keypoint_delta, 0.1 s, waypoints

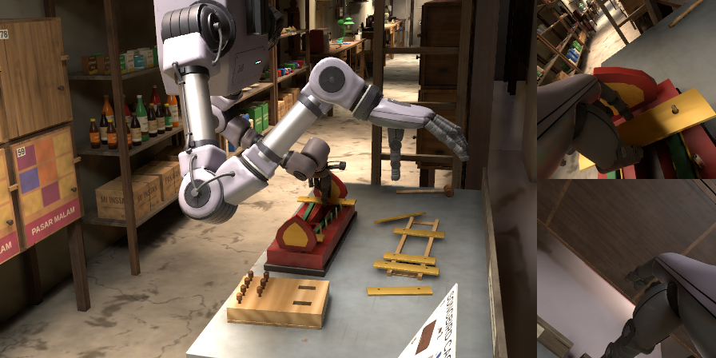R 269 289 1039, 34 93 -10, 92 -35 -15, 96, tips 15 -12 123, 26 105 124, 5 106 125, -16 106 122, -40 102 103. L 167 643 1914, 4 100 6, -17 7 -98, 20, tips 15 -22 124, 22 -69 125, 5 -45 63, -12 -43 56, -28 -40 51. Base. Camera 728, -1 29 96, 100 3 0

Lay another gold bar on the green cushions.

R501500500498499501499501499 L501501500502499513498501486t501500500i500501500m500500500r500500500l500500500 B500499500
